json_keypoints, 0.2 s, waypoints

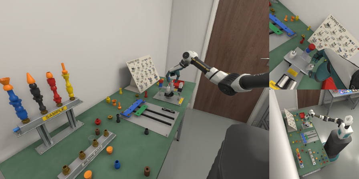R 551 -512 138, -1 1 -100, 98 22 -1, 37, tips 15 22 124, 24 74 125, 6 74 125, -10 43 57, -22 41 52. Base. Camera 200 367 510, 58 -68 -44, -76 -64 -1
{"arm": {"points": [552.0, -513.2, 257.5, 522.9, -517.8, 137.8, 578.3, -505.3, 137.3], "thumb": [14.9, 21.9, 124.0], "index": [23.8, 73.8, 124.9], "middle": [6.3, 73.5, 125.3], "ring": [-9.8, 42.5, 56.6], "little": [-21.8, 41.3, 51.7]}, "base": [0.0, 0.0, 0.000]}

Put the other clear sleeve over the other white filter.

{"arm": {"points": [560.1, -482.1, 290.5, 526.3, -487.7, 170.8, 591.0, -473.2, 170.3], "thumb": [15.0, 15.6, 123.9], "index": [23.6, 77.1, 124.8], "middle": [6.2, 78.5, 125.2], "ring": [-9.8, 41.5, 60.6], "little": [-20.8, 39.3, 57.7]}, "base": [0.0, 0.1, 0.000]}
